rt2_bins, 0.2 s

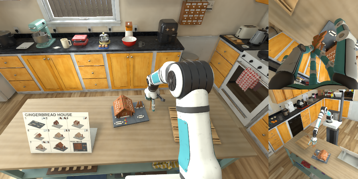R 692 32 1075, 28 -7 -96, 24 97 0, 4, tips 0 -10 147, 89 -29 145, 6 8 147, -6 7 147, -90 -29 145. Base. Camera 26 185 1795, 73 -2 -68, -3 -100 0

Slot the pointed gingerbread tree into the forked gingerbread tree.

0 153 156 134 127 121 170 255 128 128 128 128 128 128 128 129 129 128 128 127 128 128 128 128 128 128
